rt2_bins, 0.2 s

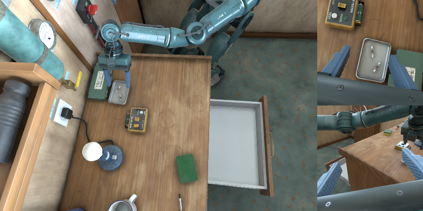R 435 -92 1052, 12 98 -14, 96 -7 28, 110. L 686 162 961, 40 37 -84, 68 -73 0, 70. Camera 729 597 1676, -14 -33 -93, -78 62 -11

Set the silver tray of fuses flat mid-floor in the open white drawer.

0 128 128 128 128 128 128 0 128 128 128 128 128 128 93
